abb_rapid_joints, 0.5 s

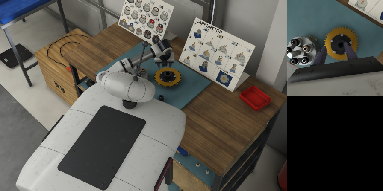R joints -63 96 79 101 101 90 118, 805 137 140, 33 14 -93, 41 -91 0, 55. Torso joints 640. Base. Camera -473 -418 1447, 58 32 -75, 44 -90 -4
MoveAbsJ [-62.6,95.7,78.9,100.6,101.0,89.8,118.4], vmax, fine, tool0;
g_MoveTo 55.2;
Set_torso [639.7];
Set_base [0.0,0.0,0.0];

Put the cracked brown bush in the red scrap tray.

MoveAbsJ [-69.7,96.4,78.6,98.9,102.0,93.7,108.4], vmax, fine, tool0;
g_MoveTo 38.0;
Set_base [-0.1,0.2,0.0];
